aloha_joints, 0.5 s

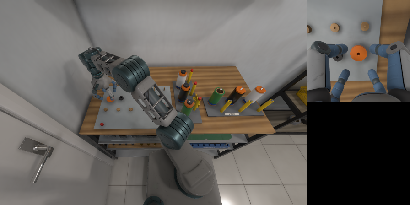R joints -32 -21 42 67 0 71 8, 491 476 82, 0 -1 -100, 71 71 0, 73, tips 0 -46 157, 46 0 158, 0 46 158, -46 0 158. Torso joints 545. Base. Head 2 55. Camera 12 166 686, 57 2 -82, 3 -100 0
[-0.565, -0.362, 0.738, 1.177, 0.009, 1.230, 0.137, 0.46, 0.000, -0.046, 0.157, 0.046, 0.000, 0.158, 0.000, 0.046, 0.158, -0.046, 0.000, 0.158, 0.545, 0.000, 0.000, 0.000, 0.033, 0.960]

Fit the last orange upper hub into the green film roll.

[-0.555, -0.373, 0.757, 1.218, 0.006, 1.166, 0.140, 0.40, 0.000, -0.042, 0.158, 0.040, 0.000, 0.158, 0.000, 0.040, 0.158, -0.041, 0.000, 0.158, 0.545, 0.000, 0.000, 0.000, 0.033, 0.960]
